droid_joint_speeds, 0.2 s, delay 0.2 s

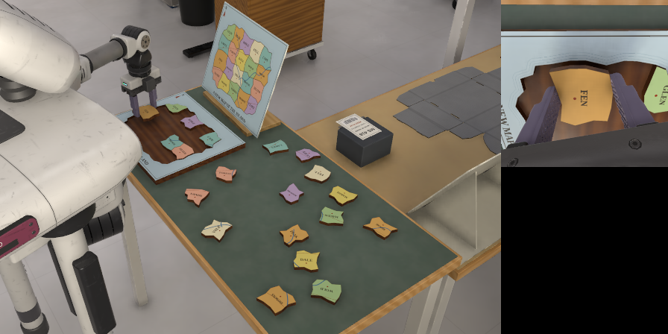R joints -73 102 101 64 74 86 -78, 722 429 43, 0 0 -100, 100 -2 0, 54. Torso joints 576. Base. Camera -172 -760 973, 59 51 -62, 65 -76 -1

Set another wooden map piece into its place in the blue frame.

[0.01, 0.00, 0.00, 0.00, 0.00, 0.00, 0.00, 0.59, 0.000, 0.000, 0.000, 0.00]
